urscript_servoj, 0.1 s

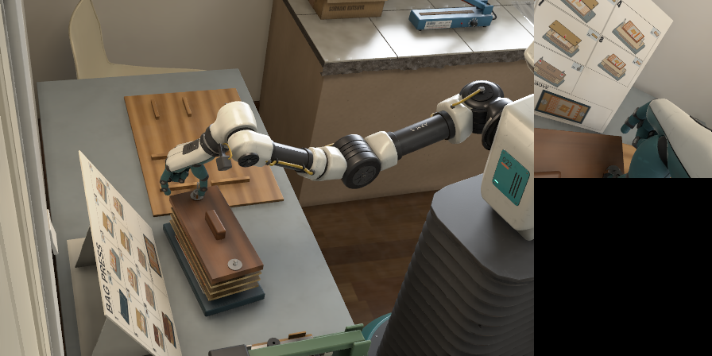R joints 75 6 49 -12 -83 23, 729 -341 139, -1 0 -100, 87 -50 -1, 40, tips 9 6 124, 15 79 126, 7 44 74, -10 41 65, -21 39 60. Torso joints 242. Base. Camera 1246 706 1251, -43 -61 -67, -87 48 12
servoj([1.3112, 0.1087, 0.8595, -0.2174, -1.4553, 0.3957])
rq_move(148)
set_thumb([0.009, 0.006, 0.124])
set_index([0.015, 0.079, 0.126])
set_middle([0.007, 0.044, 0.074])
set_ring([-0.010, 0.041, 0.065])
set_little([-0.021, 0.039, 0.060])
set_torso([0.242])
set_base([0.000, 0.000, 0.0000])

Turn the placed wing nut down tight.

servoj([1.3528, 0.1253, 0.7616, -0.2085, -1.3929, 0.3964])
rq_move(185)
set_thumb([0.017, 0.012, 0.124])
set_middle([0.007, 0.044, 0.073])
set_ring([-0.010, 0.041, 0.066])
set_base([0.000, 0.000, 0.0007])
